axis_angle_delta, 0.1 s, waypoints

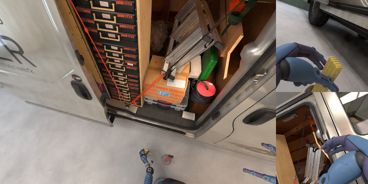R 425 -104 1378, 48 87 -14, 79 -36 49, 116, tips 15 -27 139, 23 111 142, 6 111 142, -11 112 137. L 496 399 196, 90 -1 -43, -2 -100 -2, 51, tips 15 -10 145, 24 -76 142, 6 -76 142, -9 -32 70. Camera 221 346 2085, 48 17 -86, 28 -96 -4

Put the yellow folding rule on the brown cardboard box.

right position: 0.0 0.0 0.0; rotation: -0.97 0.05 -0.24 0.1
left position: 0.4 0.0 -0.3; rotation: -0.16 0.97 -0.20 0.2; gripper: 5.6; thumb: 0.0 0.3 -0.1; index: 0.0 -0.1 0.0; middle: 0.0 -0.1 0.0; ring: 0.0 0.0 0.1
